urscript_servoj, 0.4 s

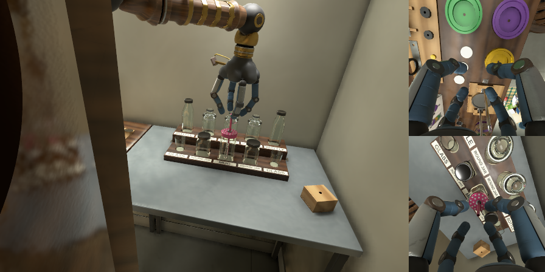R joints -50 66 99 103 -62 -90 26, 637 -257 216, 0 5 -100, 15 -99 -5, 50, tips 0 -35 179, 34 0 178, 0 35 179, -34 0 179. L joints 73 59 -104 108 56 -88 85, 574 355 167, 0 0 -100, -71 -71 0, 59, tips 0 39 179, 40 0 179, 0 -39 179, -39 0 179. Torso joints 511. Base. Camera -99 -190 493, 88 3 -47, 7 -99 7
servoj([-0.8795, 1.1473, 1.7355, 1.8045, -1.0905, -1.5635, 0.4479]) # right
rq_move(190) # right
set_thumb([0.000, -0.035, 0.179]) # right
set_index([0.034, 0.000, 0.178]) # right
set_middle([0.000, 0.035, 0.179]) # right
set_ring([-0.034, 0.000, 0.179]) # right
servoj([1.2662, 1.0313, -1.8123, 1.8848, 0.9825, -1.5344, 1.4803]) # left
rq_move(178) # left
set_thumb([0.000, 0.039, 0.179]) # left
set_index([0.040, 0.000, 0.179]) # left
set_middle([0.000, -0.039, 0.179]) # left
set_ring([-0.039, 0.000, 0.179]) # left
set_torso([0.511])
set_base([0.000, 0.000, 0.0000])

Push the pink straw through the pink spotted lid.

servoj([-1.0274, 1.1520, 1.7867, 2.0427, -1.0931, -1.6044, 0.3620]) # right
set_thumb([0.000, -0.034, 0.179]) # right
set_middle([0.000, 0.035, 0.178]) # right
servoj([1.2668, 1.0318, -1.8120, 1.8868, 0.9827, -1.5352, 1.4811]) # left
set_middle([0.000, -0.040, 0.179]) # left
set_ring([-0.040, 0.000, 0.179]) # left
set_base([0.000, 0.000, -0.0001])
